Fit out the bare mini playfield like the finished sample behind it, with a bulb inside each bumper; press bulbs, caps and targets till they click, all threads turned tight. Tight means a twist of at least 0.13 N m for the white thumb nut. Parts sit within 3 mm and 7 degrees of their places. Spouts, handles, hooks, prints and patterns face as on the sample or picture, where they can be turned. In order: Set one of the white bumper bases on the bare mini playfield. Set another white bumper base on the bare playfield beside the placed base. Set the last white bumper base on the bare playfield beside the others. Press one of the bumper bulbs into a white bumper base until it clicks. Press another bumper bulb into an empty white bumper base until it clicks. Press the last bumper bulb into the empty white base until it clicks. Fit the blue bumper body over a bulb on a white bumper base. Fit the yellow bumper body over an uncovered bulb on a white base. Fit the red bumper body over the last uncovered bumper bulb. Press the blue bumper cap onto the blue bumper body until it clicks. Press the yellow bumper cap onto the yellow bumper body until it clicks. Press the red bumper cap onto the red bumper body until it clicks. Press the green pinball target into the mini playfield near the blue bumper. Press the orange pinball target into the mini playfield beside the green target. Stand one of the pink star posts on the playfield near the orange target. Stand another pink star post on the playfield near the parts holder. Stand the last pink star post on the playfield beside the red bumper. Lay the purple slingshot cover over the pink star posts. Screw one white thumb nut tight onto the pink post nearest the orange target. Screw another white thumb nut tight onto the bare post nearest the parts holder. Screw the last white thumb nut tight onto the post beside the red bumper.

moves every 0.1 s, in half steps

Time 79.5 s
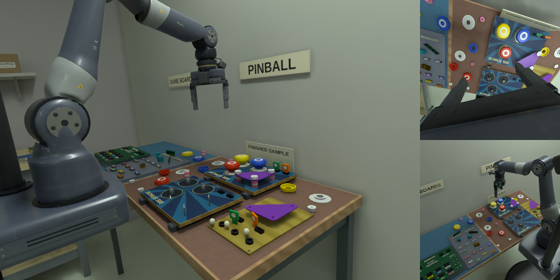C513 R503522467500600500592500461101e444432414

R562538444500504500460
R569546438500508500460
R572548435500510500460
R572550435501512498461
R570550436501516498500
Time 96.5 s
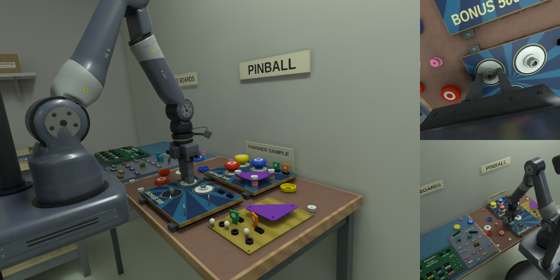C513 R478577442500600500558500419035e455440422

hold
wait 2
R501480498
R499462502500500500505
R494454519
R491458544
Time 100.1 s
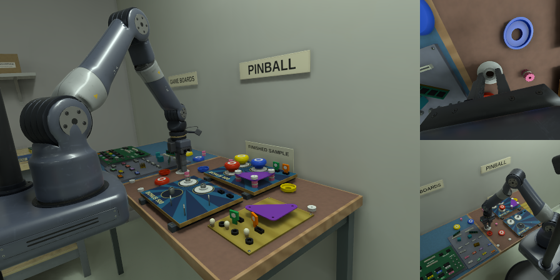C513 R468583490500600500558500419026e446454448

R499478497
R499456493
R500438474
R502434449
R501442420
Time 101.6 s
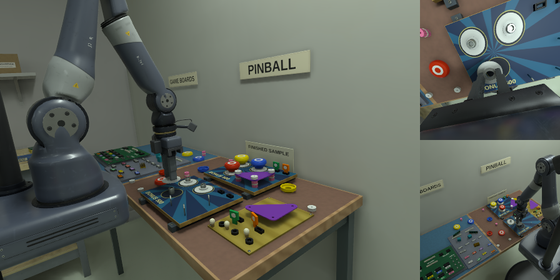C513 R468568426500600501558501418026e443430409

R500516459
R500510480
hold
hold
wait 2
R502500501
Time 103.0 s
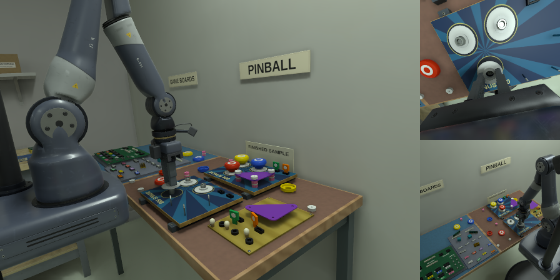C513 R468571423500600500558500419026e447432409

R500526500
R501522498
R498518499
R498512499
R500504500
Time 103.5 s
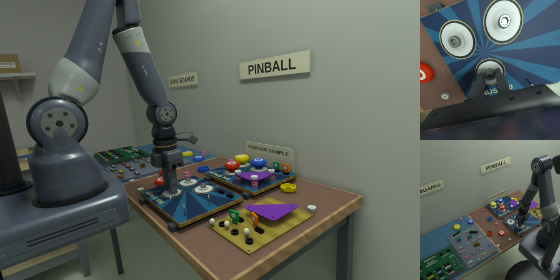C513 R468577423500600500558500419026e453435413

hold
hold
R501502498500500500510
R501502498500500500509
hold
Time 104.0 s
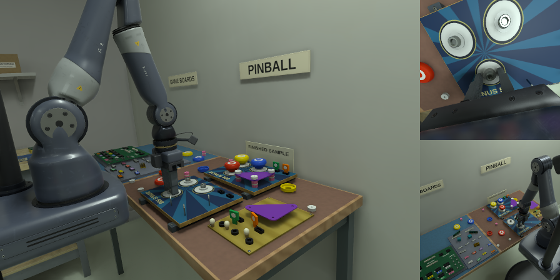C513 R468577423500600501558501419035e453436413

hold
hold
hold
R500484500
R504468495500500500490
R515466478500502500500
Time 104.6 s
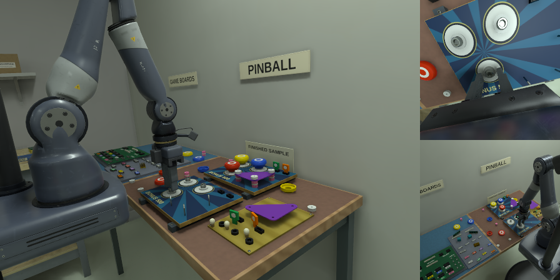C513 R469573422500600500558500419028e450433410

R532472459
R548478442500504500500
R557482431500506500500
R564486425500508500500
R564488423498508499500
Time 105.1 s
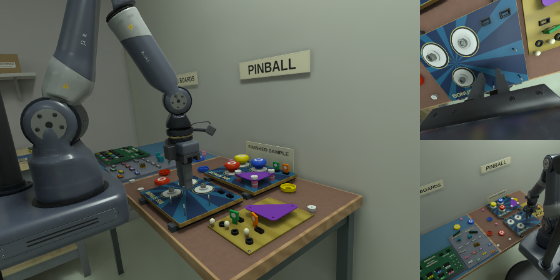C513 R483568405500600501553501415025e451431397

R564492423498510499500
R564496423498510499500
R565500421498508499500
R564504425498508499500
R556512432500508500500
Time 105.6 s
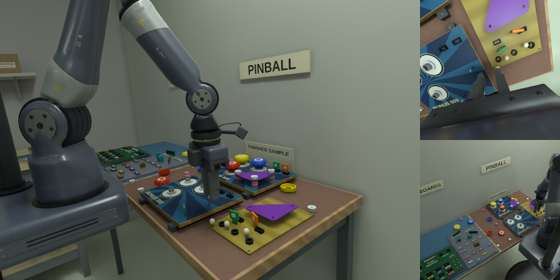C513 R500567384500600501546501411025e458434386

R547518444500508500500
R531522461
R515520480498502499500
R505512493
R501504498
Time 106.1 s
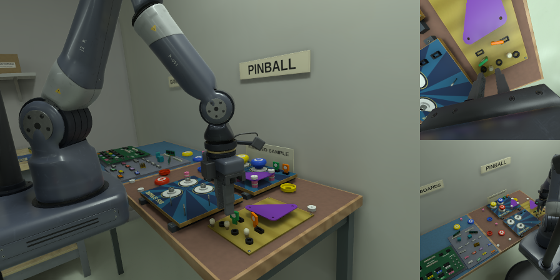C513 R506572377500600501543501410025e466439381

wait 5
R499498502
hold
hold
R498500499
hold
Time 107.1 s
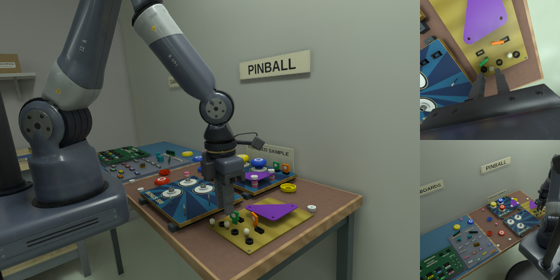C513 R506572377500600500543501410025e466439382

R499508497
R498522495
R500530496
R499530497
R500524500
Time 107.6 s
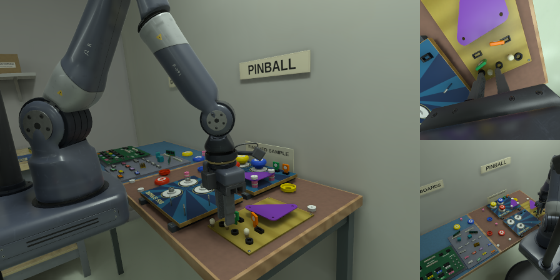C513 R506577376500600501543501410025e471442381

R498518499
R500510500501502498475
hold
R498502499500500500500
hold
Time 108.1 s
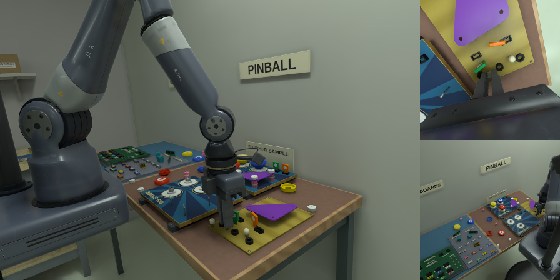C513 R506580376500600501543501410010e473444380

hold
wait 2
R498482504
R495462511
R490442530500498500500
R483436551500496500500
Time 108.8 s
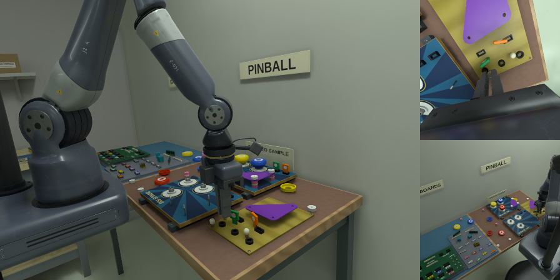C513 R505573379500600501543501410010e466439383

R478442573500494500500
R473458586500492500500
R471472596500492500500
R470482598502490501500
R469494600502488501500
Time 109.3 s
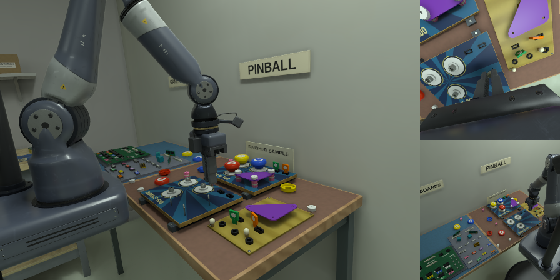C513 R498562403500600500550500413010e454432395

R470504598502488501500
R474516589502490501500
R478524573502492501500
R487528547502494501500
R495526524502496501500
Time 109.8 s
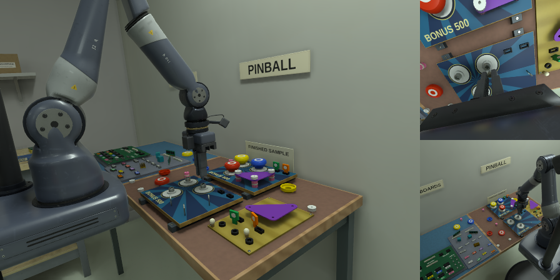C513 R492567424500600500557500418010e454434406

R498514510
R499504502
hold
hold
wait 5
R499506497
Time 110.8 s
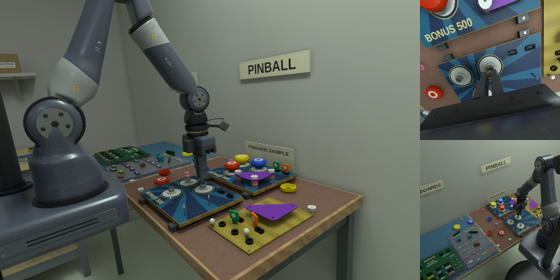C513 R491569425500600501558501418010e456435407

R499510497
R501512498
R500510500
R500506500
R499504497
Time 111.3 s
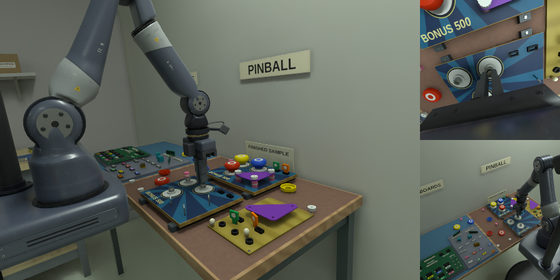C513 R491571425500600501558501418010e458437408

R499502497
hold
hold
R498508499
R499516497
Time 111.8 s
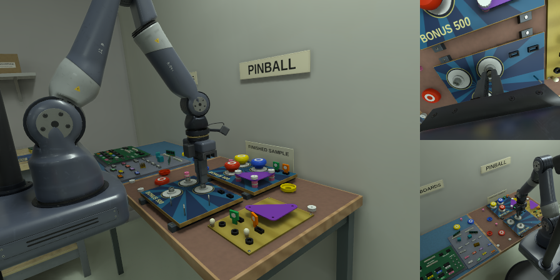C513 R491572425500600501558501418010e459437409

R499522497
R498526499
R498530499
R498534499
hold
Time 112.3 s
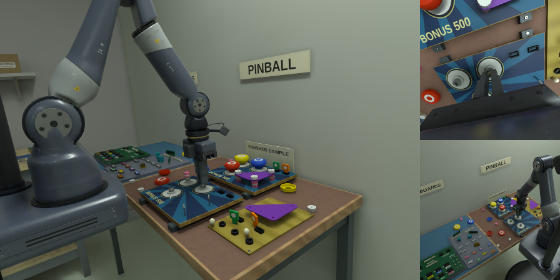C513 R492572425500600501558501418010e459437409

hold
R499520497
R499510497
R499504497
R499498497
hold
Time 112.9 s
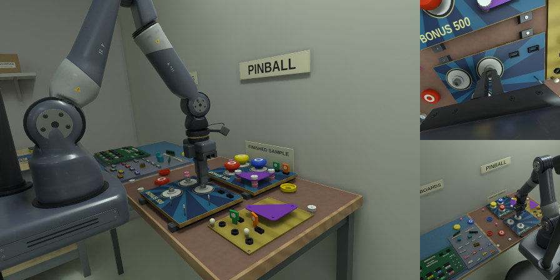C513 R492572425500600501558501418010e459437409

hold
hold
R498500499498500499510
R499500497498500499509
hold
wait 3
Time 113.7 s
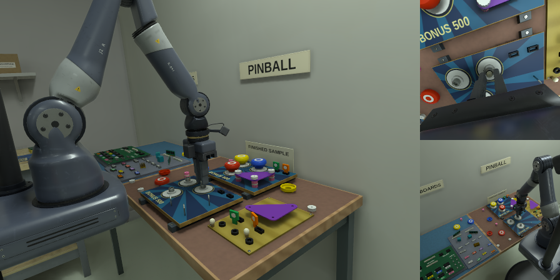C513 R491573425500600500558500418019e459437409

R500482500
R502468494500500500506
R511468472
R520476448
R531484426
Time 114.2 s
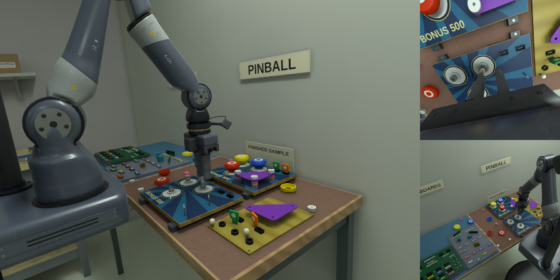C513 R494566419500600500558500418025e455434403

R535490411
R539492406
R538496403
R538500403
R540504404
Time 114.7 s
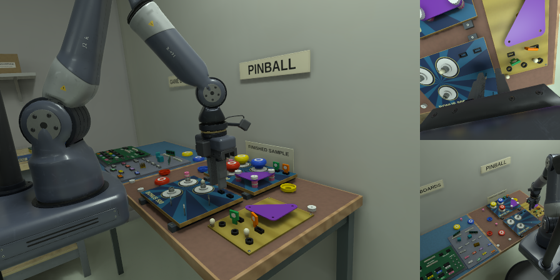C513 R503565397500600501558501418025e459434391

R539508406
R539512406
R535518415
R526522431
R517524455
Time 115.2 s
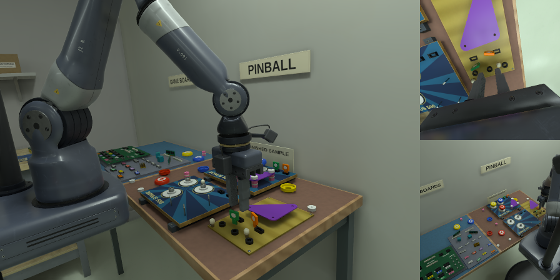C513 R514569371500600501558501418025e467440379

R510522476
R504514491
hold
hold
hold
hold
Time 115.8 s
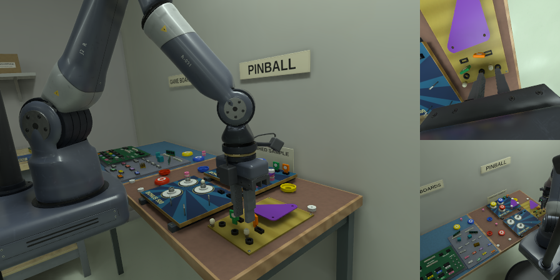C513 R516572368500600500558500418025e470442377

hold
R499500502
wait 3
R501514498
R503528497
R503532497
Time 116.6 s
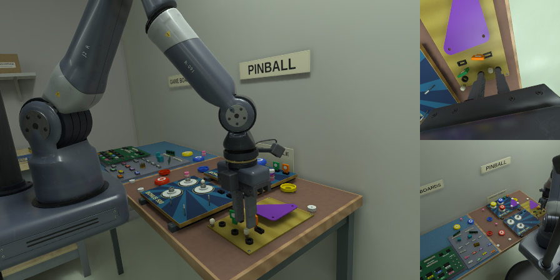C513 R516576367500600500558500418025e472444376

R500526500
R498518499
R498514499500500500476
R498508499
R499504502
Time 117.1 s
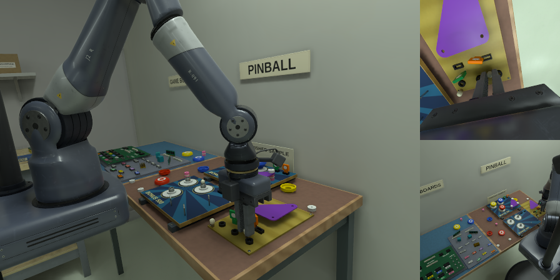C513 R516580367500600500558500418011e476447375

hold
hold
hold
R498482499
R497462503
R490446518
